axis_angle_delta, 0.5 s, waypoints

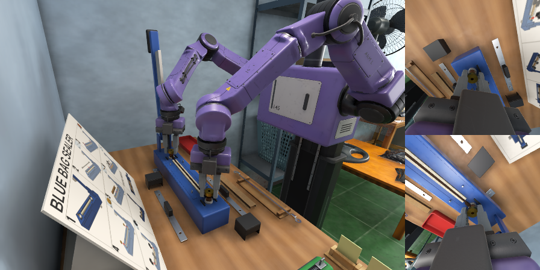R 548 -156 896, 0 0 -100, 81 -59 0, 24. L 547 119 895, 0 0 -100, 80 -60 0, 24. Base. Camera 788 493 1231, -46 -81 -37, -87 49 3

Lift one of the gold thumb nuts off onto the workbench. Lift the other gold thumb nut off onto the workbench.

right position: -0.6 0.6 2.9; rotation: -0.01 -0.01 -1.00 4.3; gripper: 1.4
left position: -0.6 0.2 2.9; rotation: 0.02 0.00 -1.00 4.1; gripper: 1.4
base: 0.0 0.0 0.0
